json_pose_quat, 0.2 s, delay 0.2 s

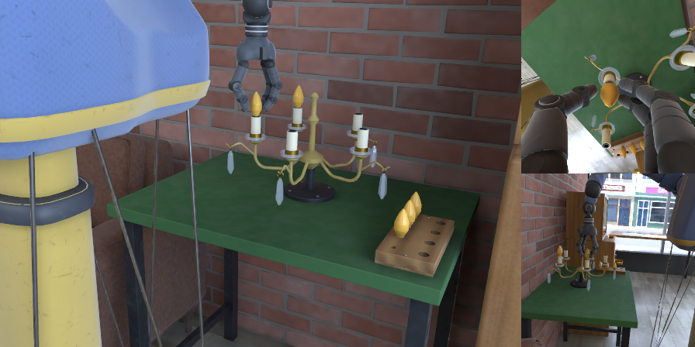R 639 44 255, -1 0 -100, 88 -48 -1, 35, tips 0 -29 177, 15 28 178, -15 28 178. Base. Camera -544 -728 520, 80 51 -32, 54 -84 2
{"arm": {"position": [0.639, 0.044, 0.255], "rotation": [0.002, -0.861, -0.508, 0.003], "gripper": 0.035, "thumb": [0.000, -0.029, 0.177], "index": [0.015, 0.028, 0.178], "middle": [-0.015, 0.028, 0.178]}, "base": [0.000, 0.000, 0.000]}

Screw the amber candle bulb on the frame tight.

{"arm": {"rotation": [0.004, -0.886, -0.464, 0.003], "gripper": 0.008, "thumb": [0.000, -0.019, 0.177], "index": [0.015, 0.018, 0.178], "middle": [-0.015, 0.018, 0.178]}}
